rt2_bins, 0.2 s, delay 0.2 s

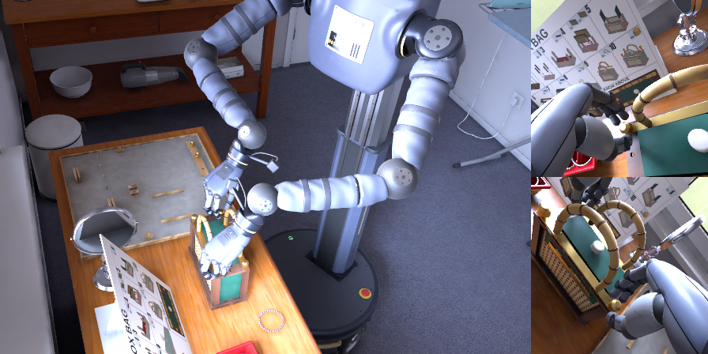R 504 -39 148, 0 0 -100, 100 -4 0, 21, tips 15 29 124, 23 65 125, 6 65 125, -10 40 62, -22 40 57. L 649 98 149, -1 -1 -100, -98 19 1, 21, tips 15 -29 124, 24 -65 126, 7 -65 126, -10 -41 62, -22 -40 56. Base. Camera 1247 684 1202, -58 -46 -67, -68 73 9

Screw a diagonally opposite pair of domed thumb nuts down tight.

0 127 128 128 127 128 134 198 128 128 128 128 128 128 128 128 128 128 129 129 128 128 128 128 128 128 128 128 133 201 128 128 128 128 128 128 128 128 128 128 128 129 128 128 129 128 128 128
